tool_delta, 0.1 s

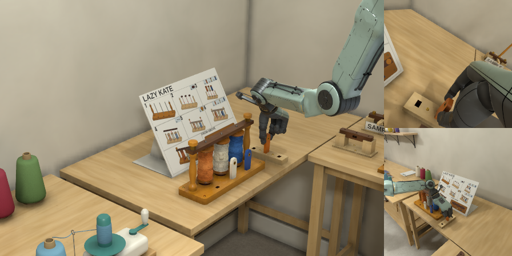R 279 934 2098, -11 99 9, 64 0 77, 12, tips 20 34 148, 21 77 150, 8 53 89, -13 49 79. Base. Camera 1013, 0 39 92, 100 -1 0

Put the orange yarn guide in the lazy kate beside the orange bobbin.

R501500495500500500488t501515496i502487496m500499496r500500497 B500500500
